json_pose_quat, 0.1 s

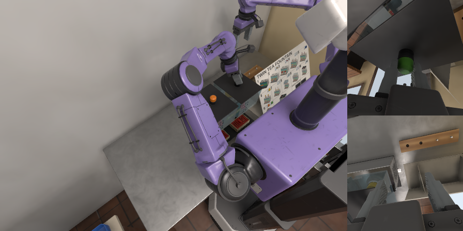R 518 -298 384, 0 0 -100, 0 -100 0, 70. L 377 -146 331, -30 -29 -91, 71 -70 -1, 27. Base. Camera 5 389 1004, 50 -23 -83, -58 -80 -13
{"right": {"position": [0.518, -0.298, 0.384], "rotation": [0.000, -1.000, -0.001, -0.002], "gripper": 0.070}, "left": {"position": [0.377, -0.146, 0.331], "rotation": [0.079, 0.902, 0.376, -0.198], "gripper": 0.027}, "base": [0.000, 0.000, 0.000]}

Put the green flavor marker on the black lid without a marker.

{"left": {"position": [0.376, -0.147, 0.331], "rotation": [0.079, 0.902, 0.376, -0.199], "gripper": 0.042}}
